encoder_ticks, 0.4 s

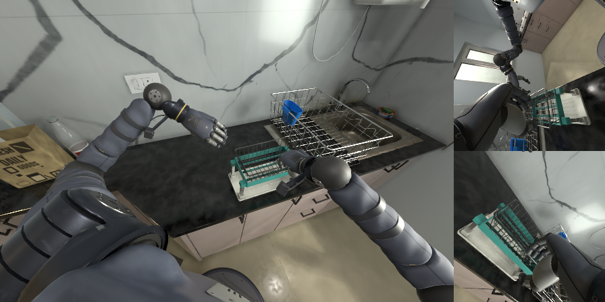R joints 53 21 -60 115 31 -81 17, 514 18 398, 29 -11 -95, 62 78 10, 42, tips 15 19 124, 21 76 125, 4 76 125, -12 76 121, -28 78 109. L joints 13 62 7 120 108 -79 -81, 437 275 488, 53 -21 -82, 24 97 -10, 24, tips 15 -27 125, 21 -66 126, 4 -66 125, -13 -67 121, -28 -69 110. Torso joints 768. Base. Head 30 46. Camera 121 43 846, 60 35 -72, 51 -86 0
2651,2287,1367,3355,2399,1122,2238,42,15,19,124,21,76,125,4,76,125,-12,76,121,-28,78,109,2199,2757,2133,3414,3281,1150,1131,24,15,-27,125,21,-66,126,4,-66,125,-13,-67,121,-28,-69,110,768,0,0,2048,2395,2569

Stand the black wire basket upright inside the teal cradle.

2541,2465,1437,3594,2351,1192,2293,42,14,19,124,21,76,125,4,76,125,-12,76,121,-28,77,109,2198,2756,2133,3411,3281,1149,1128,24,15,-27,125,21,-67,126,4,-65,125,-13,-67,121,-28,-69,110,768,0,0,2048,2393,2569
